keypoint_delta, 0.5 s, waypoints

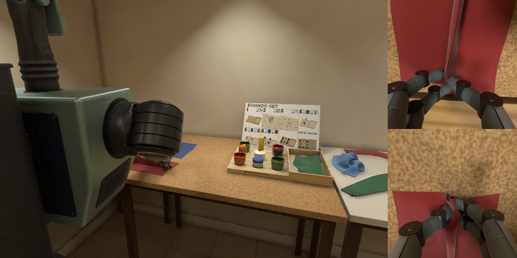R -149 490 1042, -4 100 0, -37 -1 -93, 0, tips 0 -6 147, 12 6 148, -12 6 148. L -324 470 1119, 1 100 2, -35 2 -94, 0, tips 0 2 145, 12 -20 145, -12 -7 148. Base. Camera 510, -1 28 96, 100 2 0

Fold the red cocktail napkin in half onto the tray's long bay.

R500501500t500513494i500489496m500490495 L500500500481501448520499553t500535500i500484502m500471498 B500500500
